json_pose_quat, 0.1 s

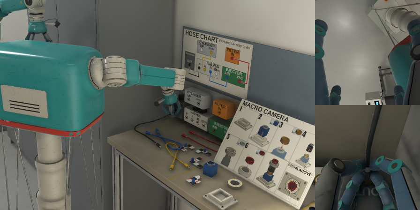R 603 -357 60, 24 -16 -96, 95 23 20, 12, tips 0 -11 122, 11 0 122, 0 14 123, -15 0 123. L 240 178 428, 0 0 -100, 0 -100 0, 126, tips 0 73 123, 73 0 123, 0 -73 123, -73 0 123. Camera -1181 -843 835, 88 28 -37, 32 -95 3
{"right": {"position": [0.603, -0.357, 0.060], "rotation": [0.147, 0.620, 0.771, 0.014], "gripper": 0.012, "thumb": [0.000, -0.011, 0.122], "index": [0.011, 0.000, 0.122], "middle": [0.000, 0.014, 0.123], "ring": [-0.015, 0.000, 0.123]}, "left": {"position": [0.240, 0.178, 0.428], "rotation": [0.002, 1.000, 0.001, 0.001], "gripper": 0.126, "thumb": [0.000, 0.073, 0.123], "index": [0.073, 0.000, 0.123], "middle": [0.000, -0.073, 0.123], "ring": [-0.073, 0.000, 0.123]}}

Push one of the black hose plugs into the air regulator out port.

{"right": {"position": [0.601, -0.356, 0.061], "rotation": [0.146, 0.620, 0.771, 0.014], "gripper": 0.014, "thumb": [0.000, -0.018, 0.123], "index": [0.017, 0.000, 0.122], "middle": [0.000, 0.017, 0.122], "ring": [-0.018, 0.000, 0.122]}, "left": {"position": [0.239, 0.179, 0.428], "rotation": [0.002, 1.000, 0.001, 0.002]}}
